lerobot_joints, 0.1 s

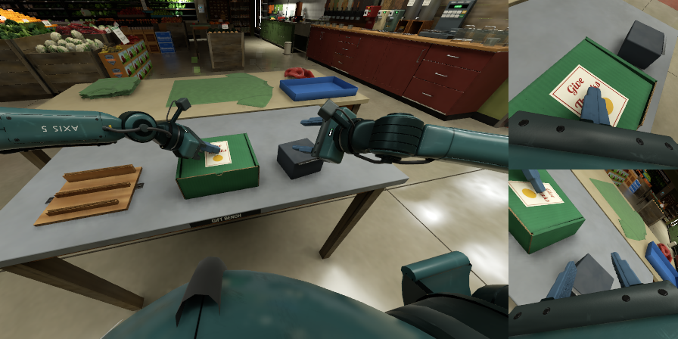R joints 102 82 -101 139 -139 45 7, 466 -231 169, 84 30 -45, 54 -44 71, 59. L joints 109 32 -120 96 -59 20 -20, 548 5 104, 33 -70 -64, -90 -43 0, 0. Torso joints 282. Base. Head -13 43. Camera 109 -18 415, 71 -16 -68, -22 -98 0
{"right_j1.pos": 102.4, "right_j2.pos": 82.1, "right_j3.pos": -101.3, "right_j4.pos": 139.4, "right_j5.pos": -138.8, "right_j6.pos": 44.6, "right_j7.pos": 6.9, "right_grip.pos": 54, "left_j1.pos": 109.3, "left_j2.pos": 31.8, "left_j3.pos": -120.4, "left_j4.pos": 96.4, "left_j5.pos": -58.6, "left_j6.pos": 19.5, "left_j7.pos": -19.7, "left_grip.pos": 0, "t1.pos": 282.0, "forward.pos": 0.0, "left.pos": 0.0, "turn_left.pos": 0.0, "pan.pos": -12.8, "tilt.pos": 43.2}

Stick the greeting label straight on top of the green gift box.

{"right_j1.pos": 102.3, "right_j2.pos": 82.5, "right_j3.pos": -101.2, "right_j4.pos": 139.4, "right_j5.pos": -138.6, "right_j6.pos": 44.7, "right_j7.pos": 7.1, "right_grip.pos": 54, "left_j1.pos": 110.5, "left_j2.pos": 31.8, "left_j3.pos": -121.2, "left_j4.pos": 97.6, "left_j5.pos": -59.0, "left_j6.pos": 19.3, "left_j7.pos": -18.4, "left_grip.pos": 0, "t1.pos": 281.8, "forward.pos": 0.1, "left.pos": 0.0, "turn_left.pos": 0.0, "pan.pos": -12.8, "tilt.pos": 43.2}
